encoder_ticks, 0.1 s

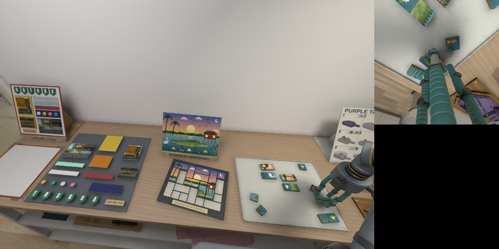R joints 77 -41 42 100 -12 45 -134, 413 -380 50, 0 0 -100, 100 -6 0, 49. Torso joints 776. Base. Camera 23 177 776, 73 8 -67, 11 -99 0
2923,1578,2521,3181,1916,2564,519,49,776,0,0,2048

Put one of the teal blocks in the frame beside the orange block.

2937,1500,2460,3241,1914,2568,581,46,776,0,0,2048
